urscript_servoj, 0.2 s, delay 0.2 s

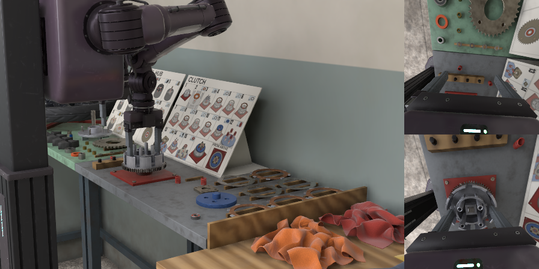R joints 97 -11 -112 102 -65 2 111, 288 105 83, 0 0 -100, 100 1 0, 83. L joints 117 86 -127 131 -81 -6 44, 322 336 134, 0 0 -100, 100 1 0, 110. Torso joints 758. Base. Camera -521 -1466 508, 53 82 -21, 84 -54 0
servoj([1.6851, -0.1941, -1.9594, 1.7797, -1.1422, 0.0268, 1.9435]) # right
rq_move(62) # right
servoj([2.0359, 1.5001, -2.2128, 2.2871, -1.4108, -0.0971, 0.7744]) # left
rq_move(0) # left
set_torso([0.758])
set_base([0.000, 0.000, 0.0000])

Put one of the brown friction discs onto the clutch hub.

servoj([1.7662, -0.0932, -1.8701, 1.8670, -1.2077, 0.0973, 1.9343]) # right
rq_move(124) # right
servoj([2.0358, 1.4976, -2.2126, 2.2867, -1.4105, -0.0963, 0.7761]) # left
set_base([0.000, 0.000, -0.0002])
